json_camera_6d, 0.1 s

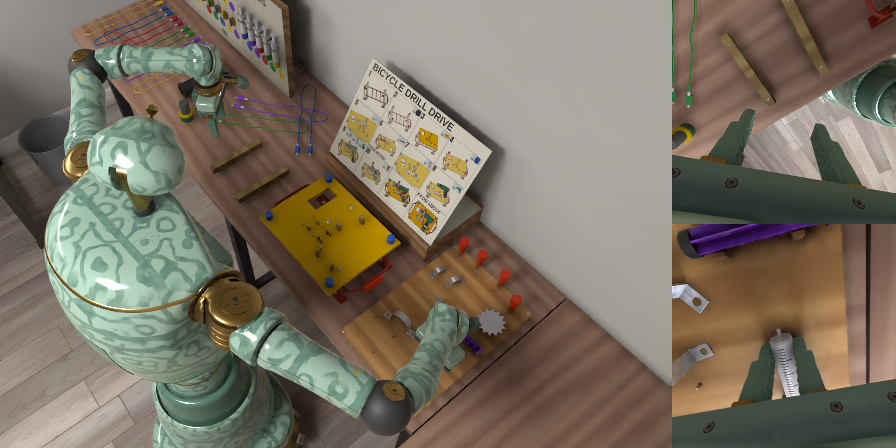R 234 327 1386, 0 56 83, 63 64 -44, 21. L -314 -269 1541, 1 56 83, -12 82 -56, 60. Base. Camera 1349, 0 -56 -83
{"right": {"position": [0.234, 0.327, 1.386], "rotation": [0.777, -0.524, 0.349, 0.629, 0.642, -0.437], "gripper": 0.021}, "left": {"position": [-0.314, -0.269, 1.541], "rotation": [0.993, 0.092, -0.070, -0.115, 0.820, -0.560], "gripper": 0.060}, "base": [0.000, 0.000, 0.000]}

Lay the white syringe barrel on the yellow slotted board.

{"right": {"position": [0.234, 0.322, 1.379], "rotation": [0.777, -0.524, 0.348, 0.629, 0.643, -0.436], "gripper": 0.017}, "left": {"position": [-0.314, -0.269, 1.541], "rotation": [0.993, 0.092, -0.070, -0.115, 0.820, -0.560], "gripper": 0.060}, "base": [0.000, 0.000, 0.000]}
